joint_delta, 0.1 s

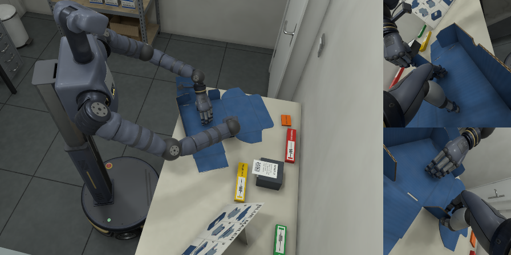R joints 52 12 -50 46 79 -59 -90, 656 -66 56, 31 2 -95, -8 100 0, 4, tips 15 31 125, 16 57 126, 6 44 74, -10 40 66, -21 39 60. L joints 40 27 -56 74 78 -58 -57, 527 84 16, 2 -2 -100, -15 99 -2, 89, tips 15 7 125, 21 -100 125, 5 -96 125, -12 -100 122, -27 -98 106. Torso joints 824. Base. Camera 303 -999 1437, 9 58 -81, 99 -15 1

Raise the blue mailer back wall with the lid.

R507491503474506498484496t500506499i501494500m500500500l500500500 L502483491464494500491502t501494501i500500501m496485500r500499500l499499499 T499 B500500500
